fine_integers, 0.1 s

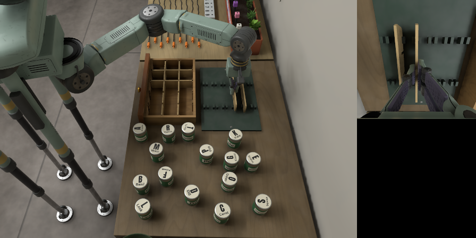R 821 -66 54, 0 0 -100, -98 21 0, 4. Base. Camera 481 -780 930, 8 57 -82, 98 -19 -3
82073,-6587,5417,-19718,24423,30,390,0,0,0

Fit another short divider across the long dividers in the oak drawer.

81757,-6592,9017,-19930,24250,30,0,-20,-2,0
